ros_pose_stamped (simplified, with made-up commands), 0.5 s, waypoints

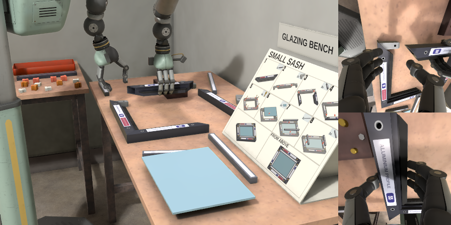R 497 -161 68, 0 2 -100, -43 -90 -2, 49, tips 0 -34 145, 23 32 147, 0 33 146, -23 33 146. L 329 -78 108, 27 -12 -95, 86 -42 30, 50, tips 0 34 145, 23 -33 146, 0 -33 146, -23 -33 146. Base. Camera -522 -1335 548, 62 70 -35, 74 -67 -1
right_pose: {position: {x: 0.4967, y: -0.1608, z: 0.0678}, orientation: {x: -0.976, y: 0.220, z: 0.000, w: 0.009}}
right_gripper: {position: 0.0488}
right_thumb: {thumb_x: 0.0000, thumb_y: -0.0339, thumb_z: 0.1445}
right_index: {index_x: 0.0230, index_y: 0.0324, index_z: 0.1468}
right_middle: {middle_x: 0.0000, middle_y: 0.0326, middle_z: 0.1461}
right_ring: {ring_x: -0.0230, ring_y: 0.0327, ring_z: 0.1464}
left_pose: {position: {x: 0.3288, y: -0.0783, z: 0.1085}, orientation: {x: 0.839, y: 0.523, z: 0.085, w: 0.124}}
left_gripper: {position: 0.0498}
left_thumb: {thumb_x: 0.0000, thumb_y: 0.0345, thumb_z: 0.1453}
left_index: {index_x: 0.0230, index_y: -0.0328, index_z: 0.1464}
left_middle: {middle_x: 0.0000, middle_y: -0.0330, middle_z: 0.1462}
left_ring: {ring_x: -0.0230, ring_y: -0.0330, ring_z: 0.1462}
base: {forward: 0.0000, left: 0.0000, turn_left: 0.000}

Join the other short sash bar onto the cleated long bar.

right_pose: {position: {x: 0.4947, y: -0.1572, z: 0.0203}, orientation: {x: -0.975, y: 0.224, z: -0.005, w: 0.001}}
right_gripper: {position: 0.0343}
right_thumb: {thumb_x: 0.0000, thumb_y: -0.0062, thumb_z: 0.1357}
right_index: {index_x: 0.0230, index_y: 0.0166, index_z: 0.1436}
right_middle: {middle_x: 0.0000, middle_y: 0.0177, middle_z: 0.1431}
right_ring: {ring_x: -0.0230, ring_y: 0.0178, ring_z: 0.1435}
left_pose: {position: {x: 0.3177, y: -0.0759, z: 0.0465}, orientation: {x: 0.836, y: 0.529, z: 0.082, w: 0.123}}
left_gripper: {position: 0.0497}
left_thumb: {thumb_x: 0.0000, thumb_y: 0.0341, thumb_z: 0.1450}
left_index: {index_x: 0.0230, index_y: -0.0331, index_z: 0.1463}
left_middle: {middle_x: 0.0000, middle_y: -0.0331, middle_z: 0.1461}
left_ring: {ring_x: -0.0230, ring_y: -0.0331, ring_z: 0.1462}
base: {forward: 0.0000, left: -0.0001, turn_left: 0.000}
